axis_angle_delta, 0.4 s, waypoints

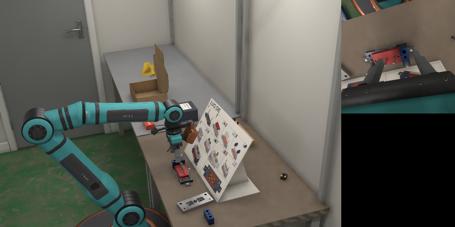R 293 65 85, 0 0 -100, -27 96 0, 72. Base. Camera 360 -1512 1108, -4 89 -46, 100 1 -6

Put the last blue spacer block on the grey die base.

position: 5.7 -16.1 -0.1; rotation: -0.15 0.26 0.95 0.8
base: 0.0 0.0 0.0
